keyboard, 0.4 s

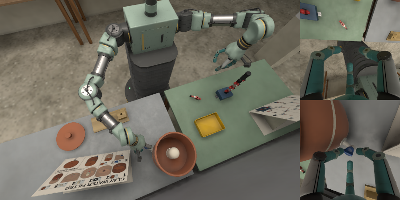R -12 888 67, 36 93 -11, -90 38 22, 37, tips 0 -27 147, 22 13 146, -23 13 147. L 403 634 479, -25 97 -4, -51 -16 -85, 52, tips 0 34 147, 29 -17 147, -29 -17 146. Base. Camera 1008, 2 92 39, 100 -3 0

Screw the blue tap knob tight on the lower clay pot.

R> d6 f15 s2 x4 index -4 -2 0 middle 3 -2 0 L> d1
